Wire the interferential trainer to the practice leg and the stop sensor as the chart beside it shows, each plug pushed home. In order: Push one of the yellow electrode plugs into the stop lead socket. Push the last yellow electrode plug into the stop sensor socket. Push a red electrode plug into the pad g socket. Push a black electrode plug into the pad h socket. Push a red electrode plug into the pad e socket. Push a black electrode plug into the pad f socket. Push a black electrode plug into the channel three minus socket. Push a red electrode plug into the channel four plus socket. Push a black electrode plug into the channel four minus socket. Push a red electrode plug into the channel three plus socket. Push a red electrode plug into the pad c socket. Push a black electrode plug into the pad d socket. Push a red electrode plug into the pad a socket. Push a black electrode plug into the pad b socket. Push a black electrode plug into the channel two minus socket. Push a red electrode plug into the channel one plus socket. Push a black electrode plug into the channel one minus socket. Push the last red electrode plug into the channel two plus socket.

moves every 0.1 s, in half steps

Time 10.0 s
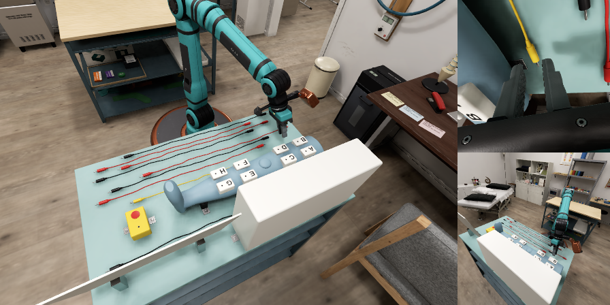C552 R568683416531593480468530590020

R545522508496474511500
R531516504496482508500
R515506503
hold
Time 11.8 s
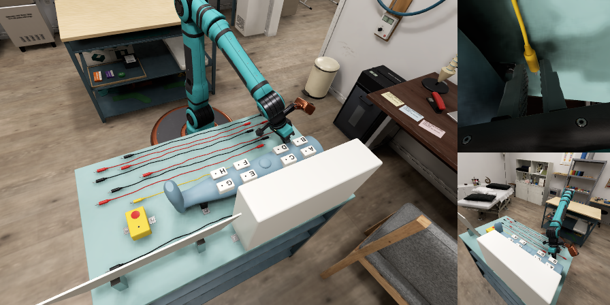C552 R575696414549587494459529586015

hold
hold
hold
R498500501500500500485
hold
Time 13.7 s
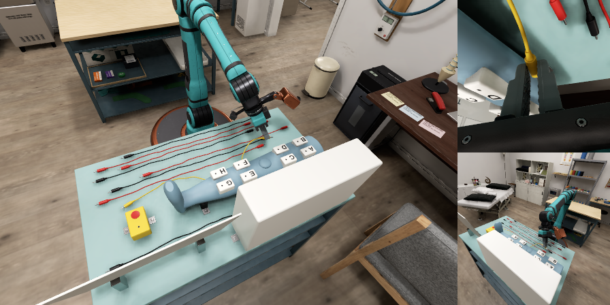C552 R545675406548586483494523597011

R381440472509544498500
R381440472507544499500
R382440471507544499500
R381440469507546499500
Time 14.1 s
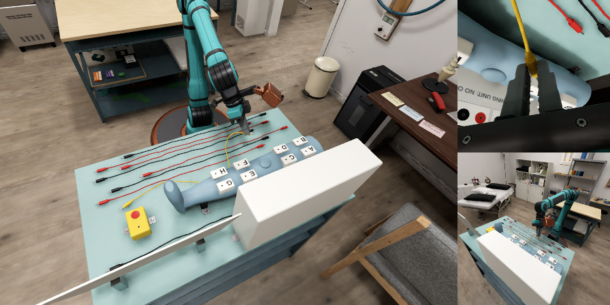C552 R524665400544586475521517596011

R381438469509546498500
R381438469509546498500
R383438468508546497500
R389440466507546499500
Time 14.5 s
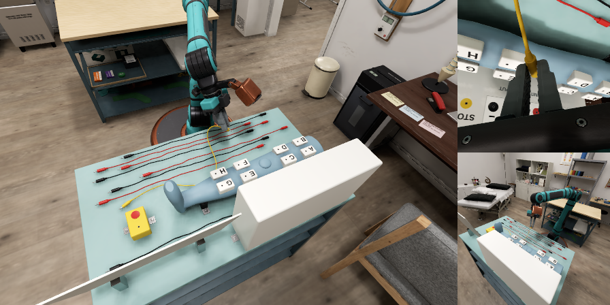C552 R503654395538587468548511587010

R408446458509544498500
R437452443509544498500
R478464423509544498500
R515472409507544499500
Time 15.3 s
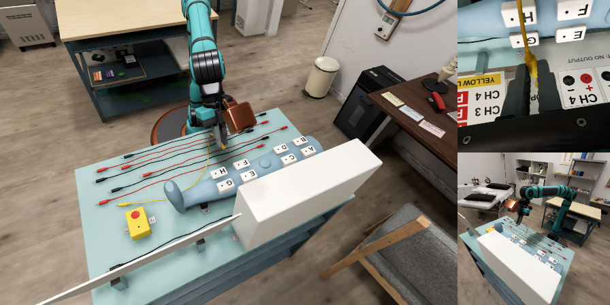C552 R503644364521590462586502551010

R550516415503522498500
R541530427502514499500
R536544436
R530548441
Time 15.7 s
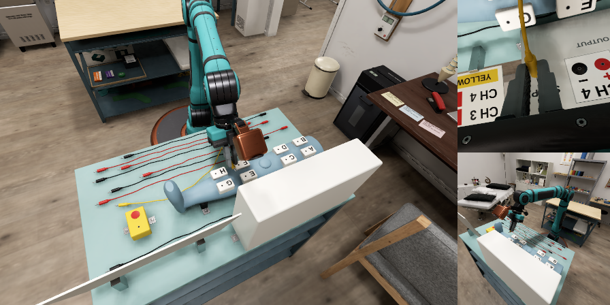C552 R511650351518590462590500544010

R529548446
R526546452
R522540460
R517532466
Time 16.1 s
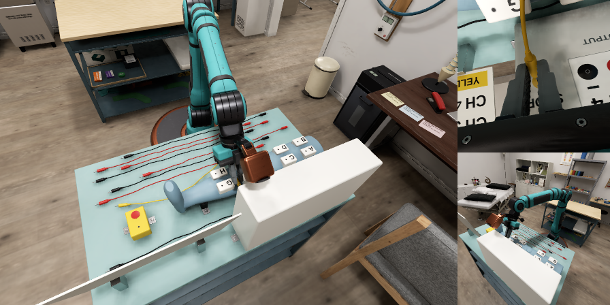C552 R515658342518590461590500544010

R511522476
R509512485
R503504495
hold
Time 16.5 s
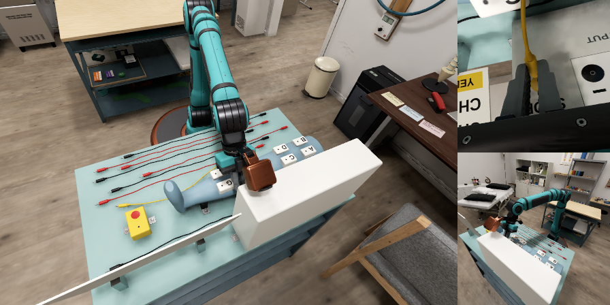C552 R517661338519590461590500544010

hold
hold
hold
hold
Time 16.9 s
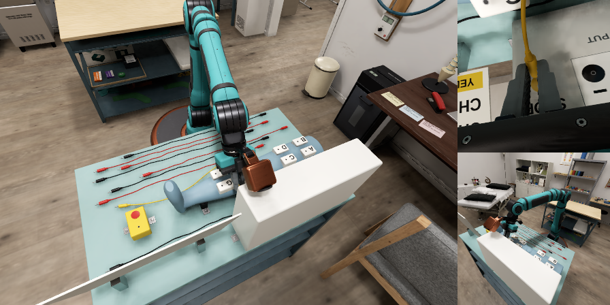C552 R517661338519590461590500544010

R501496504
R502496506
hold
hold
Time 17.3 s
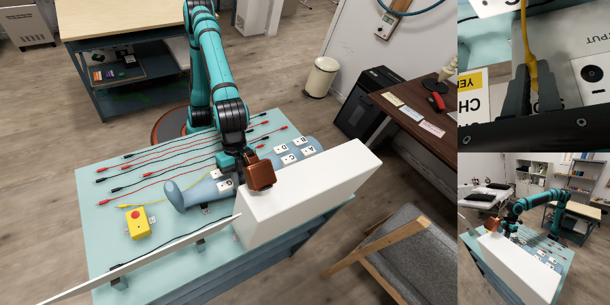C552 R517661339519590461590500544010

hold
hold
R502496499
R505498496
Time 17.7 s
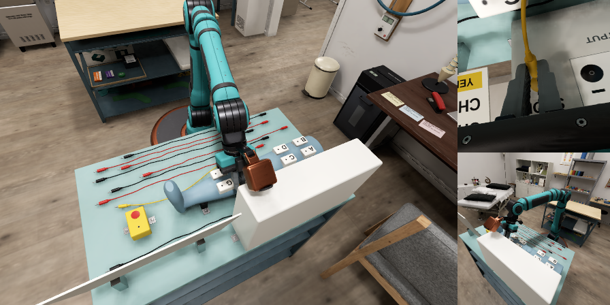C552 R517661338519590461590500544010

R507500492
R507500492
R505498491
R507496492
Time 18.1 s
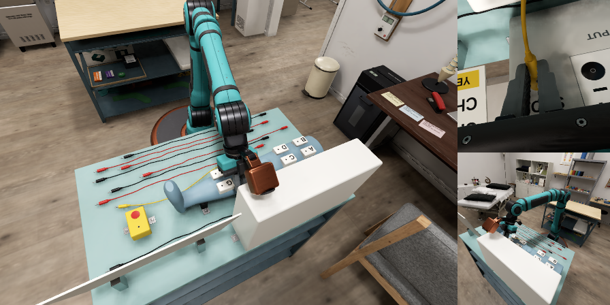C552 R518662336519590461590500544010

R507496492
R507496492
R505496491
R507496489
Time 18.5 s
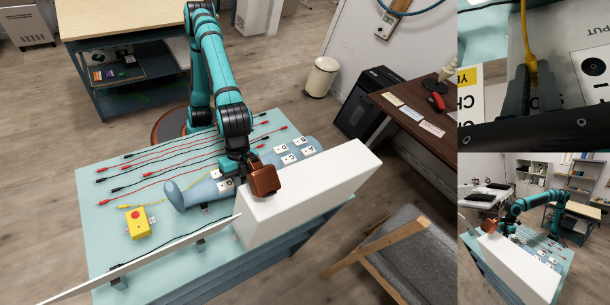C552 R519661335518591462590500544011

R506498488
R506498488
R509498485
R509498483
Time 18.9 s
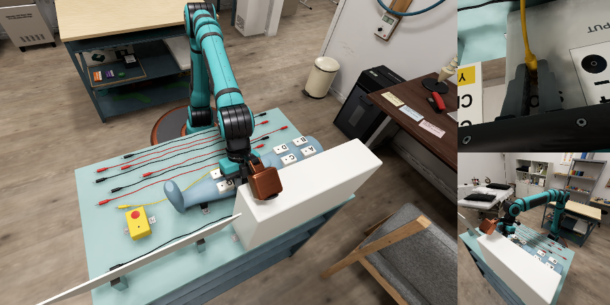C552 R520661334518591463590500544011

R511498481
R509498483
R500498503499500498500
R500498503496500498500
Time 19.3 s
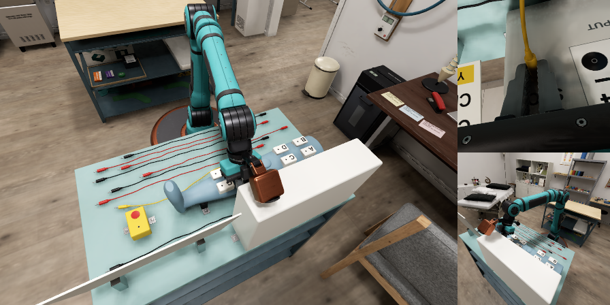C552 R520661333518591464590500544011

hold
hold
hold
hold
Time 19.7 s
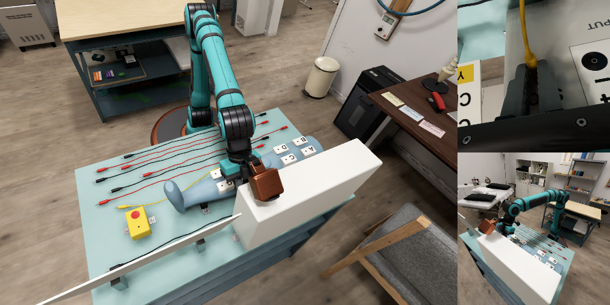C552 R520661333518591463590500544011

R501498502499500498510
R501498502496500498500
hold
R498494504
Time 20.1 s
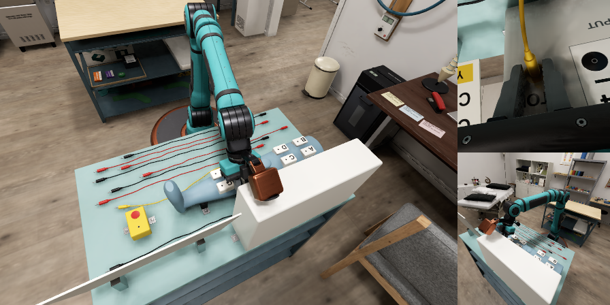C552 R520661333519590461590500544021

R498490507500500500500
R496482511
R494472518501498502500
R485456532501492504500
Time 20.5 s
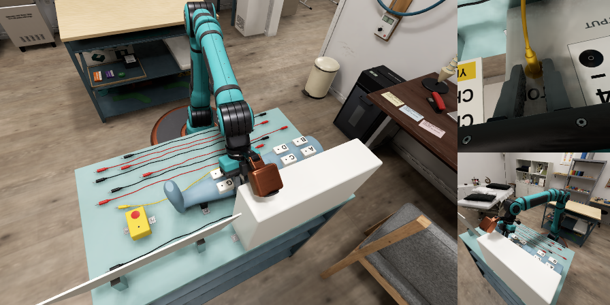C552 R519658335519590462589500545021

R476444550502486509500
R465434569504476515500
R458434579506470518500
R445446572508464519500
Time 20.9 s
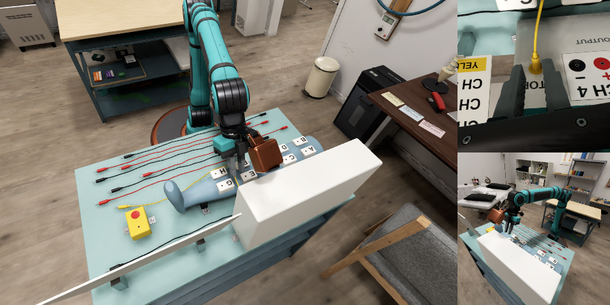C552 R514649344516592466583506555021

R431460557507464522500
R412478534507464522500
R400494515509464524500
R387506502509462524500
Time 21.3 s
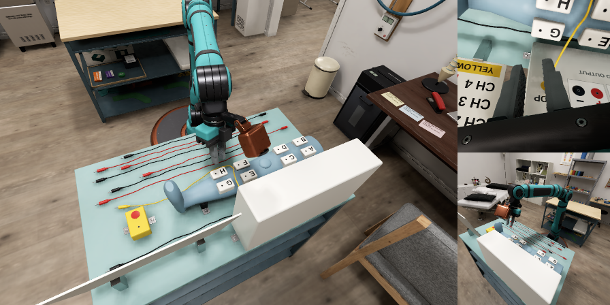C552 R497644352510596474565514575021

R384512495509462524500
R381512492507462522500
R381512492507464522500
R381512492507464522500
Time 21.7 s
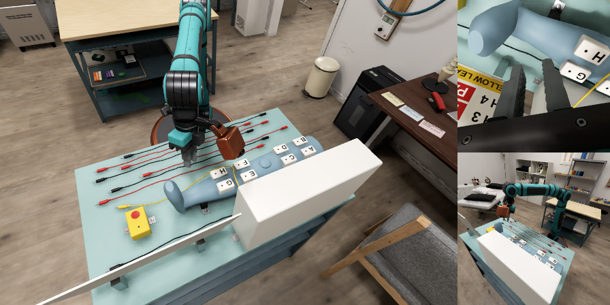C552 R476647350502598480543518589021

R381512492509464524500
R380512490507462525500
R380512490507462525500
R381512492506462523500
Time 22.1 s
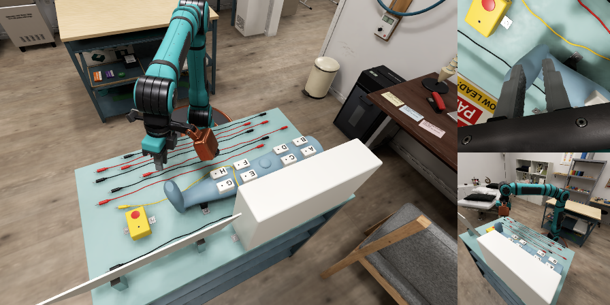C552 R457649348493598483521518596021

R384514492507464522500
R397526492509464524500
R414540494509464524500
R441564496507464525500
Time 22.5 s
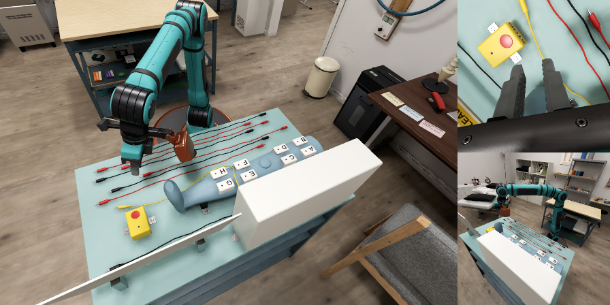C552 R437655347482597485493513599021

R464586500506462523500
R484604500506462523500
R494612502507464522500
R500608503507466522500
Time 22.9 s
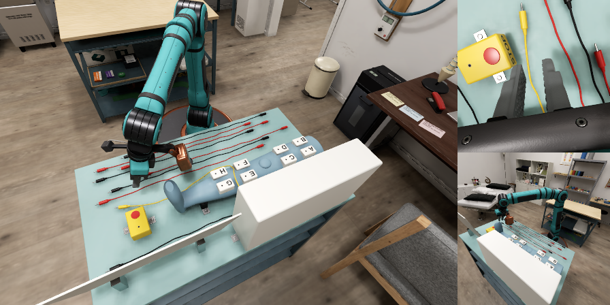C552 R433674346472595484469506595021

R502598503505468519500
R502576503504474515500
R500554503503482510500
R500528503
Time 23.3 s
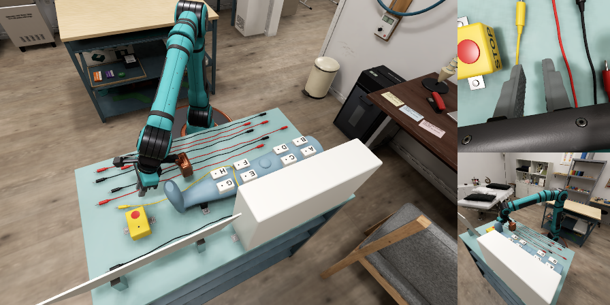C552 R433688346466592482454500589021

hold
hold
R501496502500500500500
hold
hold
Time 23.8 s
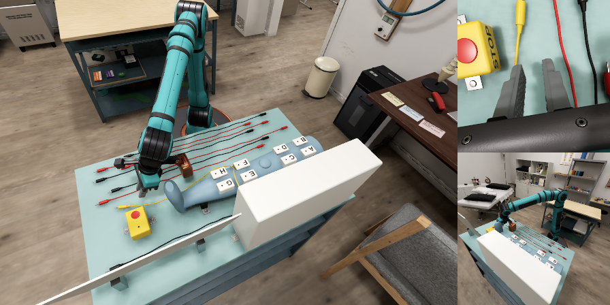C552 R434688346465592482454500589021

R493500498497500500500
R484504492496502498500
R468510482492504496500
R456516473491506495500
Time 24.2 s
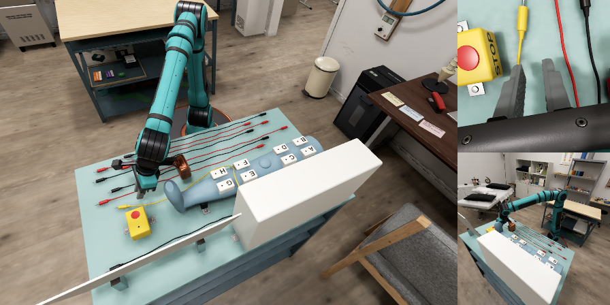C552 R431690344466592481455502589021

R447520468489506496500
R447524468489506496500
R456524473490504497500
R467526480
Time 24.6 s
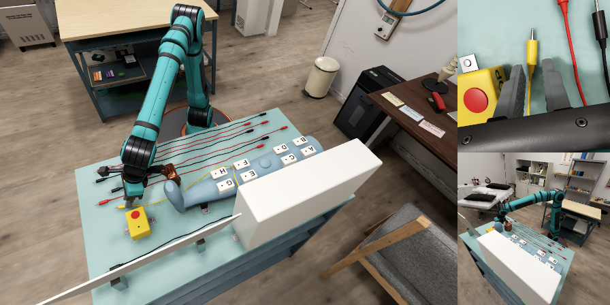C552 R422694338468592476458509590021

R479518489
R488514494
hold
R498502501
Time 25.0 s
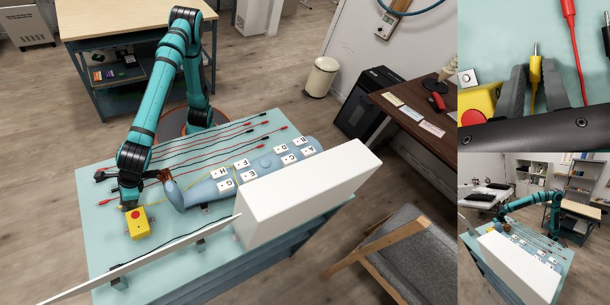C552 R419698337468591475458510590021

R500498503499500498500
R500498503499500498480
hold
hold
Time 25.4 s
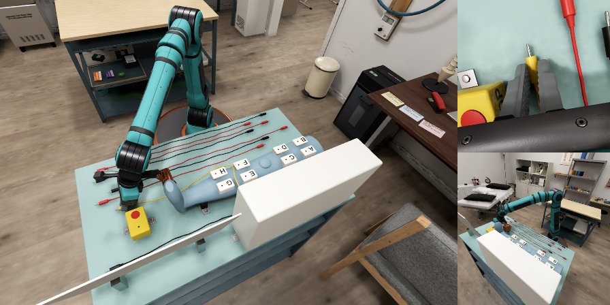C552 R419698337469592475458511590011

hold
hold
hold
R500484503500502500500
R501470504500502497500
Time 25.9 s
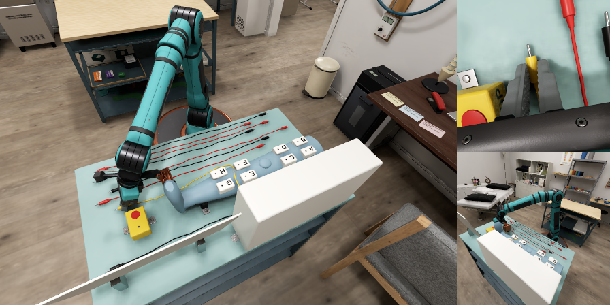C552 R419697337468592475459510591011

R505446509501504492500
R509432518502504483500
R514422527503508475500
R518420532504510466500
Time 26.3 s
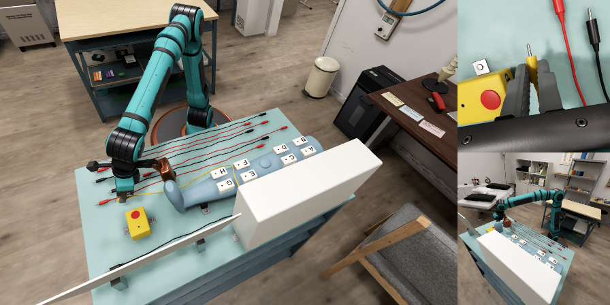C552 R421685340478595477463513592011

R519422536503514462500
R520426538505514458500
R518428539504514456500
R518428539504514456500
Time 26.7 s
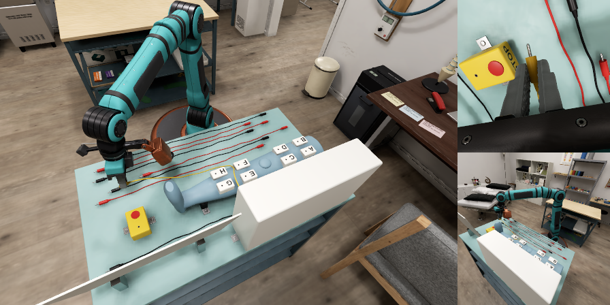C552 R424672346502598481476519595011

R517432535504514456500
R514436527505514458500
R505456506505512458500
R497474487505512458500
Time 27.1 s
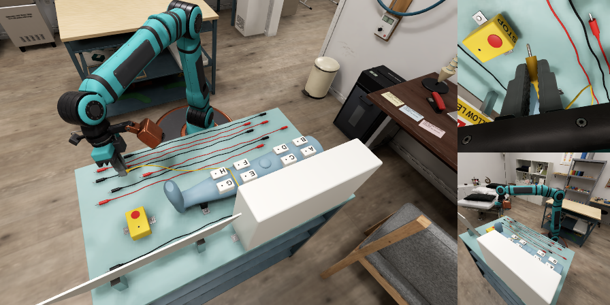C552 R426662349526595482489521597011

R487496462504514456500
R481512446504514456500
R476520435504514456500
R475524433505514458500
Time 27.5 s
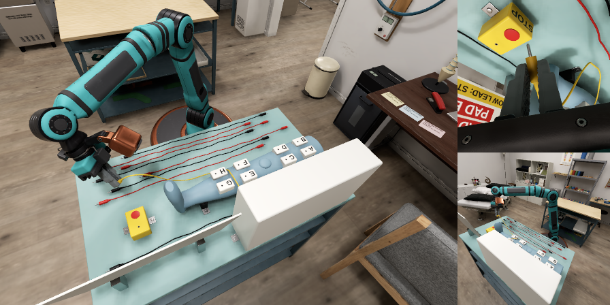C552 R423664339549585482503519598011

R477522432505514458500
R479522435503514459500
R490524442502514458500
R502526450502514458500
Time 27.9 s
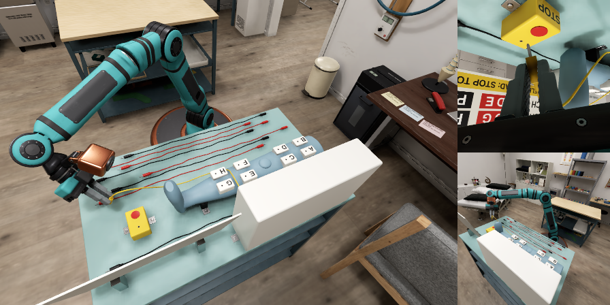C552 R420669327568571479516514598011

R519530460504514456500
R534530468504514456500
R546530474503514459500
R551528480503514462500
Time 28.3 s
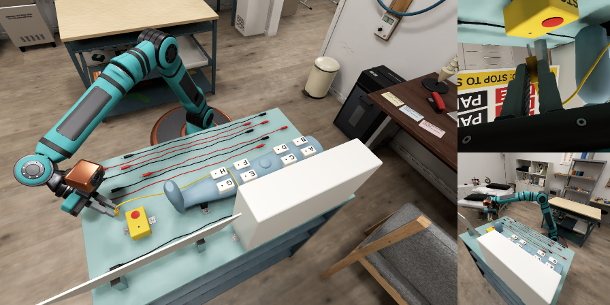C552 R425674322580554475526506596011

R552524482504510469500
R552518485503508478500
R547510486500504487500
R544504488
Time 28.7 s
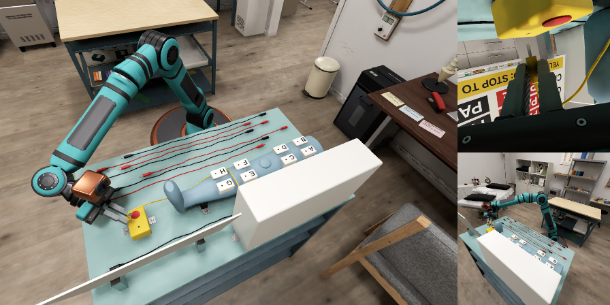C552 R435679318587541471532500595011

R534500491
R523500494
hold
hold
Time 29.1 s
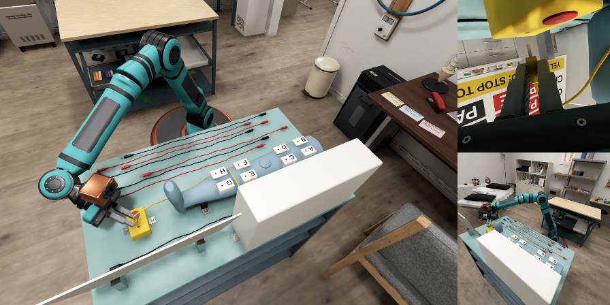C552 R439679316587540471532500595011

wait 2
R501500504
R501506504
R501510504
R500510503
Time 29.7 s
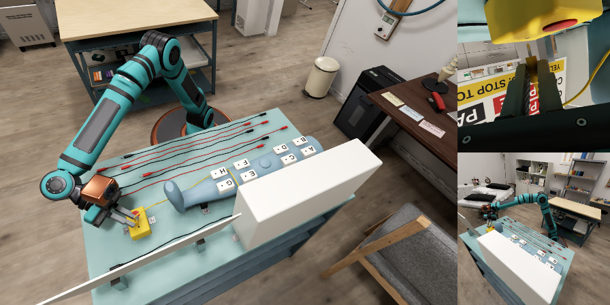C552 R439681317587540471532500595011

R500510503
R500508503
R500510503
R501508502
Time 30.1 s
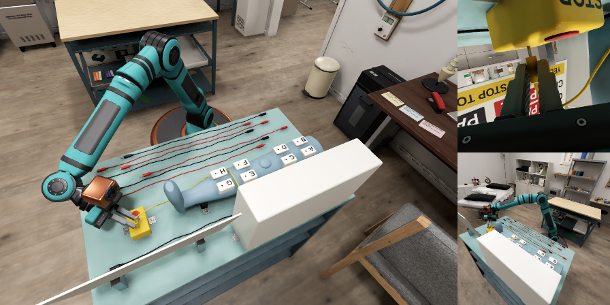C552 R439683317587540471532500595011

R500510503
R500512503
R500514503
R500514503
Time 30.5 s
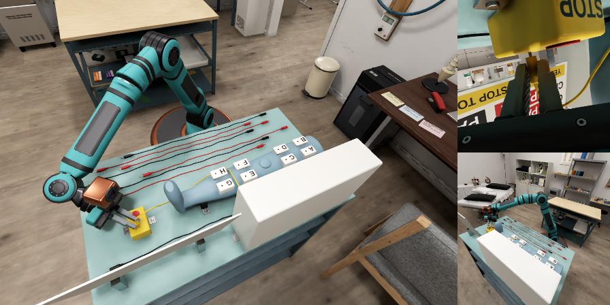C552 R439684317587540470532501595011

R501516502
R501520502
R501518502
hold
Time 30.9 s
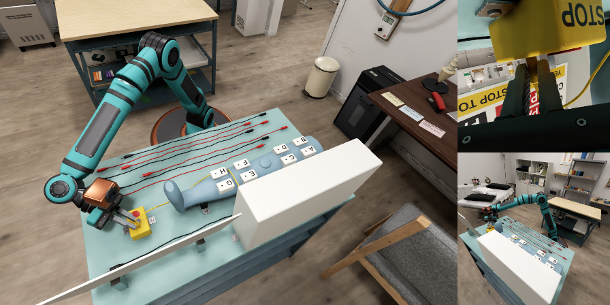C552 R439686317587539470532501595011

hold
R500506503502500503510
R498498504
R498488504
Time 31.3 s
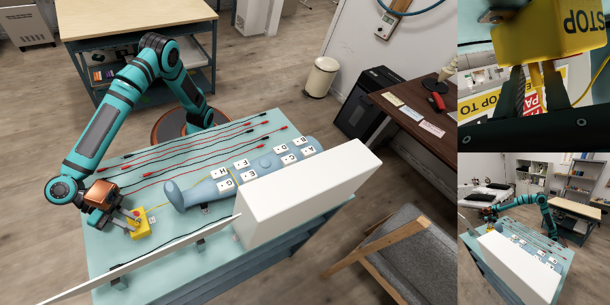C552 R439687317587539470532500595021

R495484507
R485486510501500502500
R471482512503502500500
R452470520506506501500
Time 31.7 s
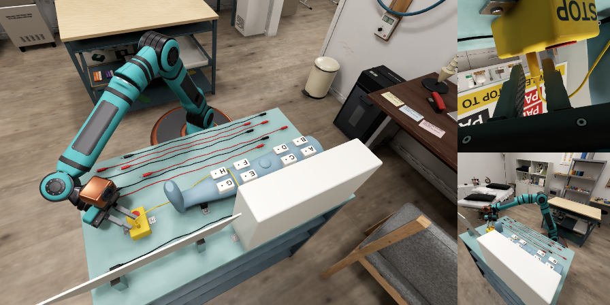C552 R435684318587540470533499594021

R437456524511510501500
R430444530518518501500
R431438532527524502500
R454446539530528502500
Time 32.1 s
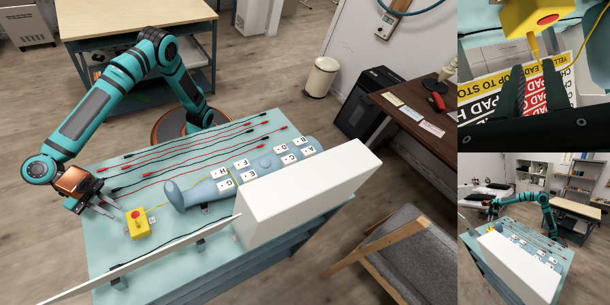C552 R423675323583545466543488589021

R486456544532530502500
R529472553532530502500
R561484558532530502500
R581492564532530502500
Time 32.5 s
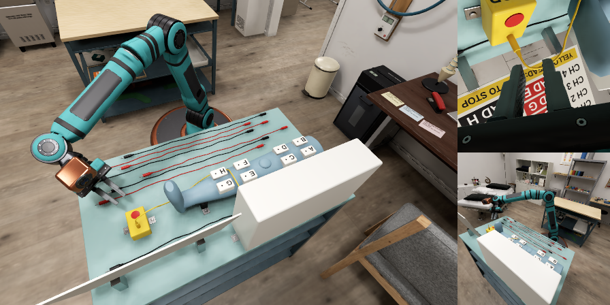C552 R429670332575553462559471575021

R588494566532530502500
R590496566532530502500
R590496566532530502500
R590496566532530502500
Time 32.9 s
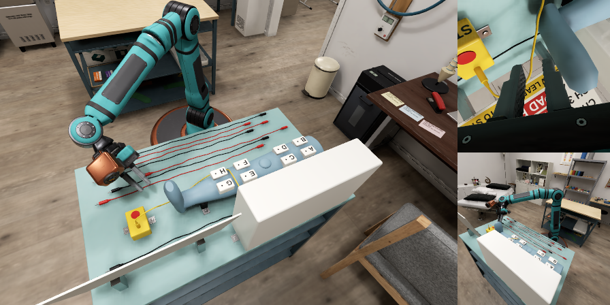C552 R445670343567562460572458555021

R588496566532530502500
R589496565532530502500
R589496565532530502500
R590496566532528502500
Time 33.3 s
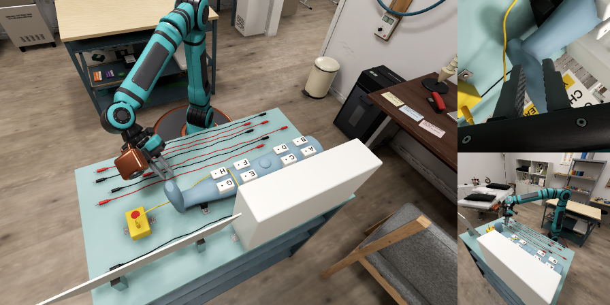C552 R461670354559571462581450531021

R590496566532528502500
R590496566534530504500
R590496566534530504500
R590496566532530502500
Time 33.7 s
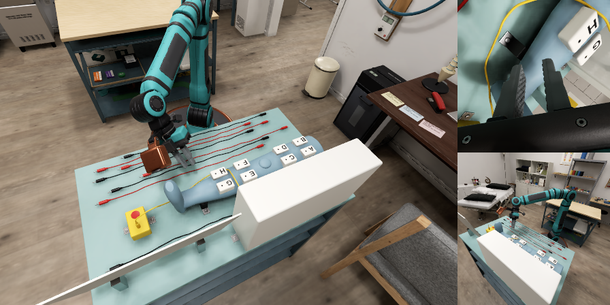C552 R478670366551580467585448505021

R589494565532530502500
R589496565534530501500
R590496566534530501500
R590496566534530501500
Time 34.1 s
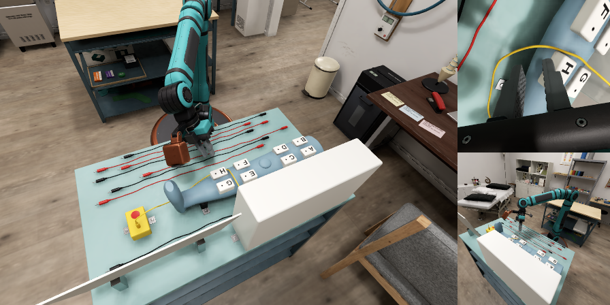C552 R494670377545586476584450478021

R590494566532530502500
R589496565532530502500
R589496565531530501500
R589496565533528500500
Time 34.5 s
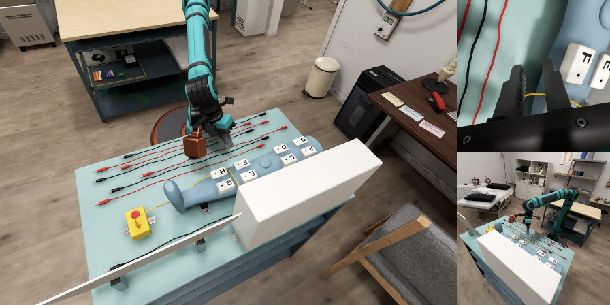C552 R510670388540591485578458453021

R589496565534528501500
R590496566534530501500
R589498565534530501500
R585502563534530501500
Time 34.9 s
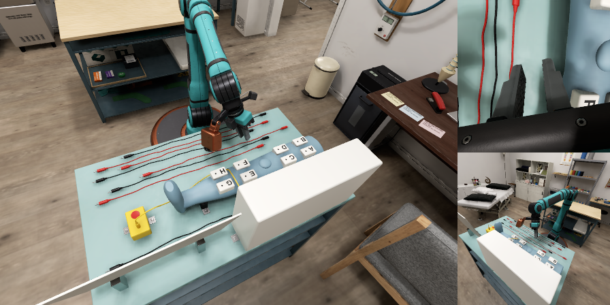C552 R526669400537593497567471432021

R577512556534530501500
R560532544534530501500
R543554532533528500500
R524574517533526500500
